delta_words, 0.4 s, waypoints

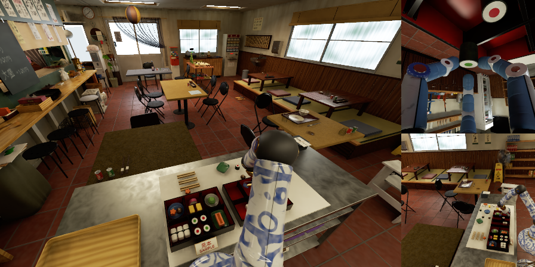R 358 686 447, 55 81 -22, 70 -30 64, 27, tips 0 -23 146, 20 13 146, -16 9 145. Base. Camera 1598, 0 55 84, 100 0 0

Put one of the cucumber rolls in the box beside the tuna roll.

R left 3 down 3 near 2 cw 1 close 15t500503499i498497499m500500500 B500500500
